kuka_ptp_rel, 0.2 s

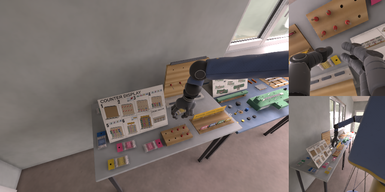R joints 96 53 -113 123 -69 -12 81, 626 -281 912, 9 3 -100, 23 97 5, 19, tips 0 -21 176, 15 20 178, -15 20 178. Torso joints 778. Base. Camera 139 -13 1597, 71 -5 -71, -8 -100 0

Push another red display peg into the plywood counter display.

PTP_REL {A1 -1.11, A2 -2.81, A3 0.39, A4 2.41, A5 -1.76, A6 0.75, A7 5.55}
GRIP(18.9)
SET_torso({t1 -2.2})
